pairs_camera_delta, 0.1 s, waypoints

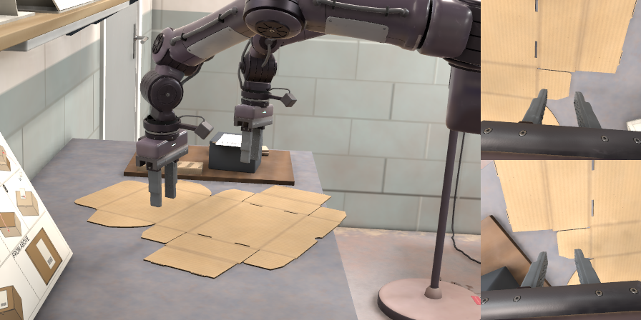R 23 -9 1814, -9 98 19, -45 13 -88, 40. L -147 68 1489, -2 94 33, -46 29 -84, 40. Base. Camera 1412, 5 -96 -26

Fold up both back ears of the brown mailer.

R: position x=-13 y=+73 z=+14 rotation rx=+0.0 ry=+0.0 rz=+0.0 | L: position x=-11 y=+72 z=+21 rotation rx=-0.6 ry=+0.0 rz=-0.1 | base forward=+0 left=+0 turn_left=+0.0
